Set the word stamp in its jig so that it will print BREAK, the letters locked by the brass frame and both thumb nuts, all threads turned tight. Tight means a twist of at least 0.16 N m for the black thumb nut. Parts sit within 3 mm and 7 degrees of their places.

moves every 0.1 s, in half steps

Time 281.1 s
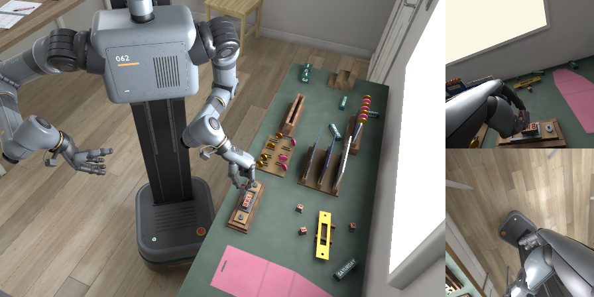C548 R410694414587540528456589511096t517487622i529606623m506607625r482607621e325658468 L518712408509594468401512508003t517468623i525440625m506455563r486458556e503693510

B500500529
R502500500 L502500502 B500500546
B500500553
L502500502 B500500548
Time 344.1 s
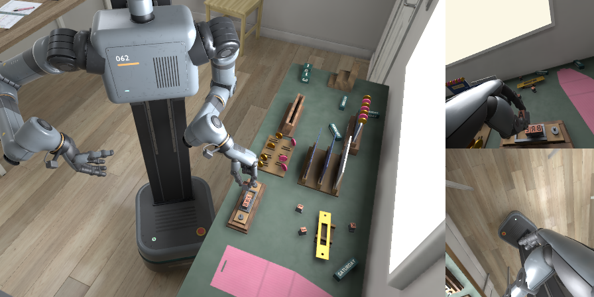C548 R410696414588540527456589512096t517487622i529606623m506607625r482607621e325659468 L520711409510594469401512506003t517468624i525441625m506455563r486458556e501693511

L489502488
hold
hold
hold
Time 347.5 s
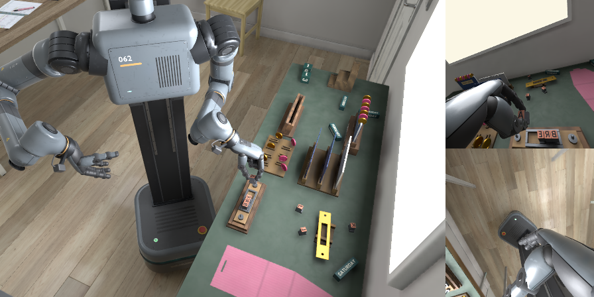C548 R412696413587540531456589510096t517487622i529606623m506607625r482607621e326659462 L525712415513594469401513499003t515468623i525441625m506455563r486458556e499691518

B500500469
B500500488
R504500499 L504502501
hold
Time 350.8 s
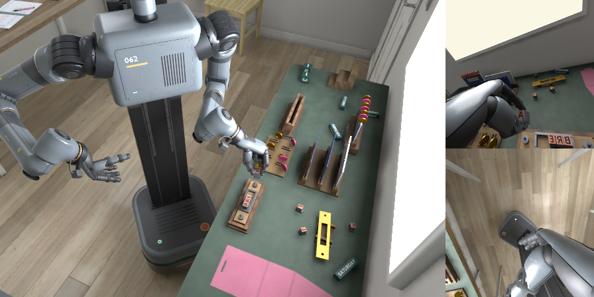C548 R423696410582540542455589504096t517487622i529606623m506607625r482607621e329659448 L530712422514594470401512491003t516468623i525441625m506455563r486458556e495693521

L500500502
L507498511500496500500
L513496520500494500500
L516500523500492500500
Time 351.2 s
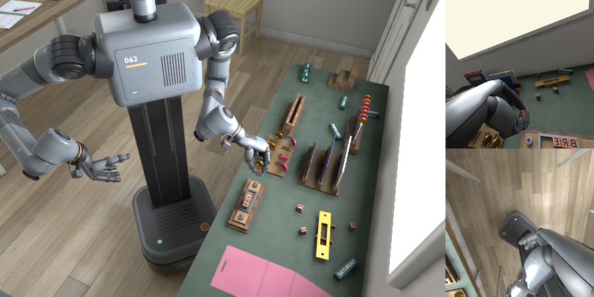C548 R423696410582540542455589504096t517487622i529606623m506607625r482607621e329659448 L532711425515594471401512488003t516468623i525441625m506455563r486458556e495692522

L516502523500492500500
L509502514
hold
L500500500
hold
B500500498
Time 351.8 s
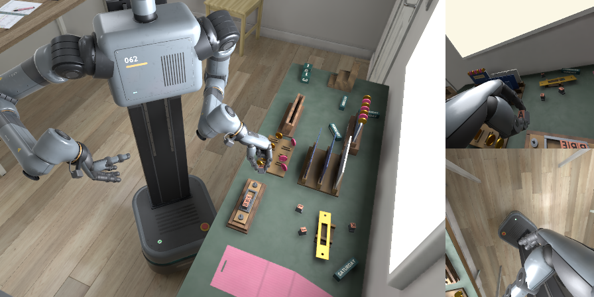C548 R423696410582540542455589504096t517487622i529606623m506607625r482607621e329659448 L534712427516594471402512485003t516468623i525441625m506455563r486458556e494691524

B500500488
B500500471
R498500500 B500500454
L498498498 B500500448
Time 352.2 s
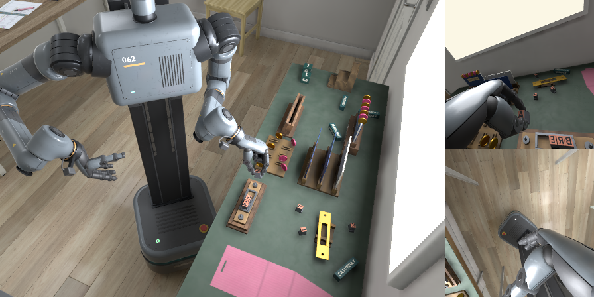C548 R417696411584540536455589507096t517487622i529606623m506607625r482607621e327659457 L529712421514594470401512493003t516468623i525441625m506455563r486458556e497691520

B500500453
B500500468
hold
R504500499 L504502501
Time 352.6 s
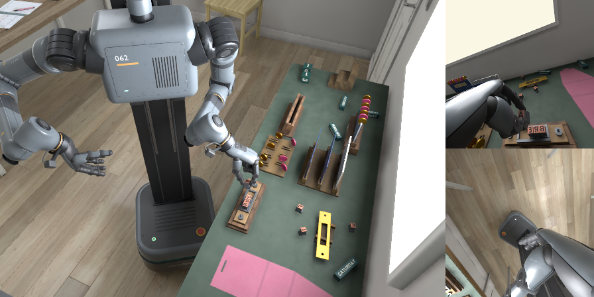C548 R409696414588540527456589512096t517487622i529606623m506607625r482607621e324658469 L521712411511594469401512503003t516468623i525441625m506455563r486458556e500691514

hold
L500500500
hold
hold
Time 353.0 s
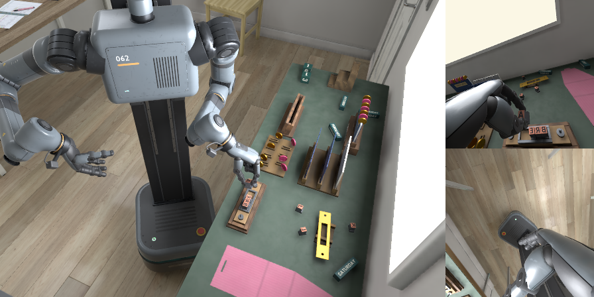C548 R410696414588540527456589512096t517487622i529606623m506607625r482607621e325659468 L522712412511594469401512502003t516468623i525441625m506455563r486458556e500691514

hold
L500500498
L492498492500504500500
L484496483500506500500e516508482
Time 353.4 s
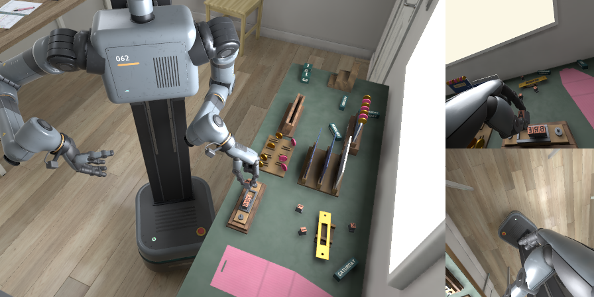C548 R410696414588540527456589512096t517487622i529606623m506607625r482607621e325659468 L521711411510594469401512504003t516468623i525441625m506455563r486458556e500692514

L481498480500506500500e520510479
L483504479500508500500
L489504488
hold
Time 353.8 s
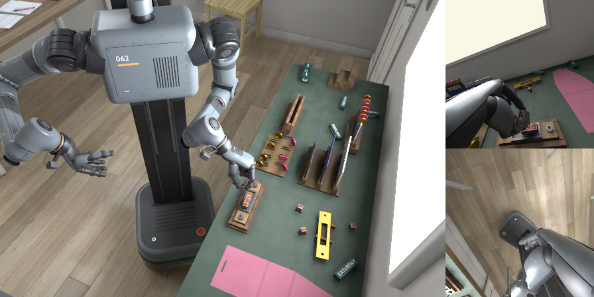C548 R410696414588540527456589512096t517487622i529606623m506607625r482607621e325659468 L518712408509594468401512508003t516468623i525441625m506455563r486458556e503693510

hold
L500500500
B500500502
B500500512
B500500529
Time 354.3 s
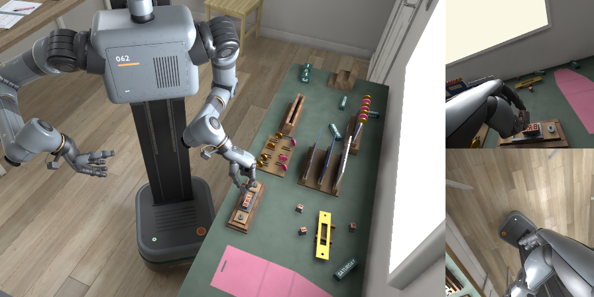C548 R411696413587540529456589511096t517487622i529606623m506607625r482607621e325659467 L519712409510594468401512506003t516468623i525441625m506455563r486458556e503693511

R502500500 B500500545
L502500502 B500500552
B500500547
B500500531
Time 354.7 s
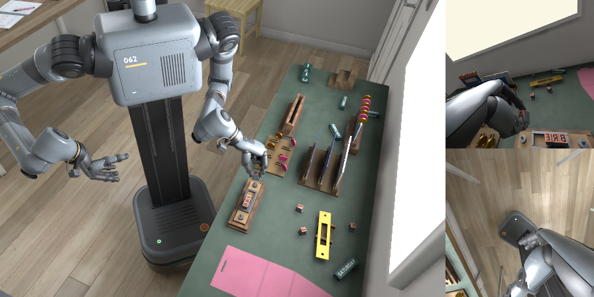C548 R423696410582540541455589504096t517487622i529606623m506607625r482607621e329659450 L530712422514594470401512492003t516468623i525441625m506455563r486458556e498693520

B500500511
R496500501 L498498498
hold
hold
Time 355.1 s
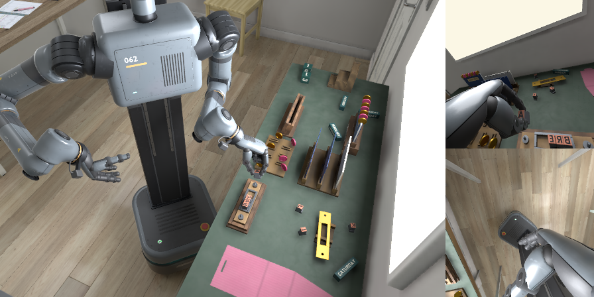C548 R422696410582540542455589504096t517487622i529606623m506607625r482607621e329659448 L530712422515594470401512491003t516468623i525441625m506455563r486458556e497693521

hold
hold
hold
L500500502
L507498511500496500500
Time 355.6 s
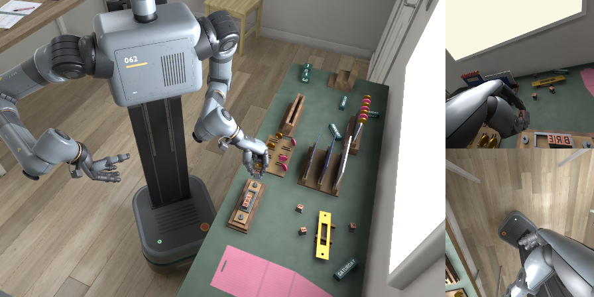C548 R423696410582540542455589504096t517487622i529606623m506607625r482607621e329659448 L530712422514594470401512491003t516468623i525441625m506455563r486458556e498693521

L513496520502494500500
L516500523502492500500t505484495
L516504523500492498500
L509502514
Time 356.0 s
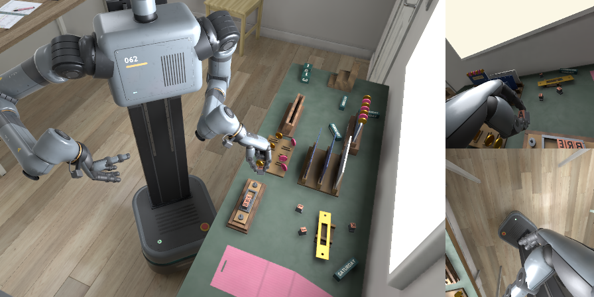C548 R423696410582540542455589504096t517487622i529606623m506607625r482607621e329659448 L533712427517594471402513486003t517468624i525441625m506455563r486458556e497692524

L503500505
hold
hold
B500500498
B500500488
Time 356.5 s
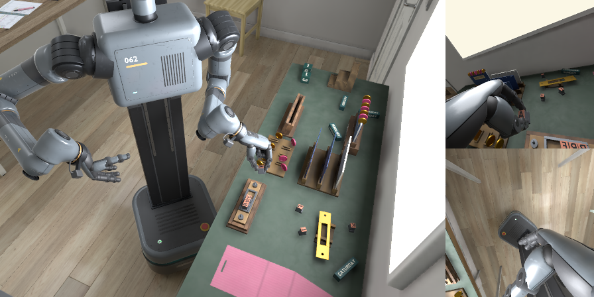C548 R423696410582540542455589504096t517487622i529606623m506607625r482607621e329659448 L534712427517594471402513485003t517468624i525441625m506455563r486458556e497691524

B500500471
R498500500 B500500455
L498498498 B500500448
B500500453
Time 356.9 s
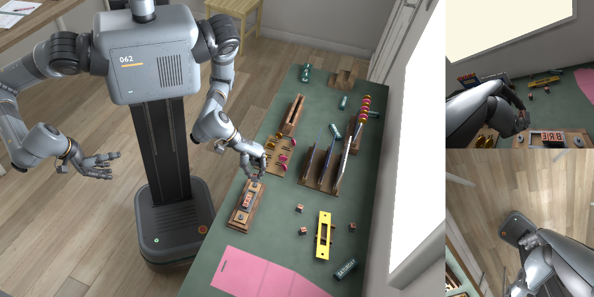C548 R414696412586540532455589509096t517487622i529606623m506607625r482607621e326659462 L526712417513594469401513497003t517468624i525441625m506455563r486458556e501691517

B500500468
hold
R504500499 L502502502
hold
